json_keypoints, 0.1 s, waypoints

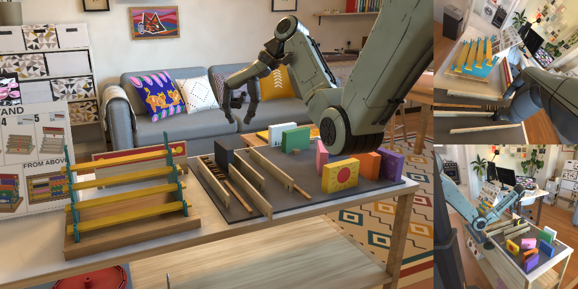R 423 -419 203, 6 2 -100, 99 9 6, 11, tips 20 35 149, 21 77 150, 8 53 89, -13 49 80. Base. Camera 277 491 469, 21 -91 -35, -98 -22 -4
{"arm": {"points": [416.2, -421.6, 322.8, 408.2, -420.2, 202.1, 438.7, -417.6, 204.0], "thumb": [19.6, 35.1, 148.9], "index": [20.6, 77.1, 150.3], "middle": [8.0, 52.5, 89.4], "ring": [-13.4, 48.6, 79.7]}, "base": [0.0, 0.0, 0.000]}

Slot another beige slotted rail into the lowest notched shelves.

{"arm": {"points": [351.2, -462.0, 272.6, 349.9, -467.8, 152.1, 373.3, -458.9, 154.1], "thumb": [20.1, 37.5, 148.3], "index": [21.3, 73.2, 149.3], "middle": [7.9, 52.6, 89.6], "ring": [-13.4, 48.1, 79.2]}, "base": [0.3, 0.0, -0.001]}
